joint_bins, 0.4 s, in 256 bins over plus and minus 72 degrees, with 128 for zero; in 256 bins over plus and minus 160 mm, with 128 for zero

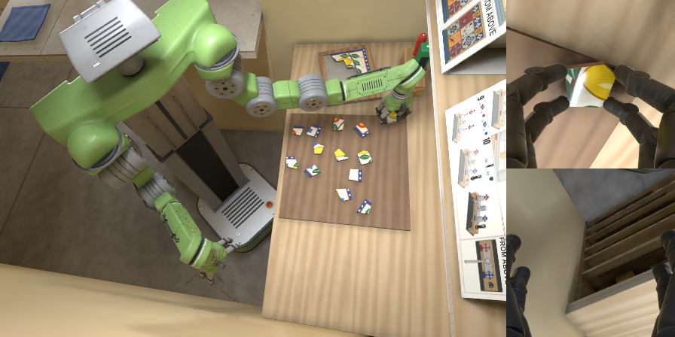R joints 1 -47 92 72 112 157 11, 392 -199 972, 0 0 -100, -19 98 0, 126, tips 18 -74 147, 18 74 147, -18 74 147, -18 -74 147. L joints 53 30 39 29 138 122 -35, 424 647 918, 0 0 -100, 51 86 0, 43, tips 18 29 146, 18 -30 146, -18 -30 146, -18 21 146. Torso joints 746. Base. Camera 690 -50 2050, -40 13 -91, 66 73 -18

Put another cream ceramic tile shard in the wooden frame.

128 128 128 128 128 128 128 255 128 128 128 128 128 128 128 128 128 128 128 128 137 116 136 143 120 141 168 57 128 128 128 128 128 128 128 128 128 128 128 128 128 128 128 128
